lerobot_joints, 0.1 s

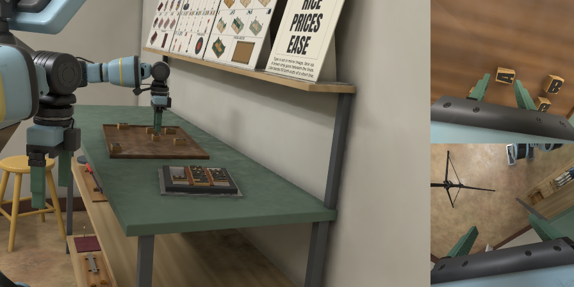R joints 141 71 -91 131 -75 98 -119, 380 -304 118, 0 0 -100, 0 100 0, 110. L joints 111 89 -72 81 89 -96 8, 413 655 58, -1 0 -100, -27 96 0, 52. Torso joints 319. Base. Camera 686 -1119 410, -3 98 -22, 100 5 8
{"right_j1.pos": 141.1, "right_j2.pos": 70.9, "right_j3.pos": -91.1, "right_j4.pos": 131.1, "right_j5.pos": -74.8, "right_j6.pos": 98.1, "right_j7.pos": -118.7, "right_grip.pos": 100, "left_j1.pos": 111.3, "left_j2.pos": 88.8, "left_j3.pos": -72.3, "left_j4.pos": 81.3, "left_j5.pos": 88.7, "left_j6.pos": -96.3, "left_j7.pos": 8.2, "left_grip.pos": 47, "t1.pos": 319.4, "forward.pos": 0.0, "left.pos": 0.0, "turn_left.pos": 0.0}

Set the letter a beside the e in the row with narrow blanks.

{"right_j1.pos": 141.1, "right_j2.pos": 70.9, "right_j3.pos": -91.1, "right_j4.pos": 131.1, "right_j5.pos": -74.8, "right_j6.pos": 98.1, "right_j7.pos": -118.8, "right_grip.pos": 100, "left_j1.pos": 110.7, "left_j2.pos": 89.1, "left_j3.pos": -72.6, "left_j4.pos": 80.9, "left_j5.pos": 88.5, "left_j6.pos": -95.0, "left_j7.pos": 8.7, "left_grip.pos": 47, "t1.pos": 319.4, "forward.pos": 0.2, "left.pos": 0.2, "turn_left.pos": 0.0}
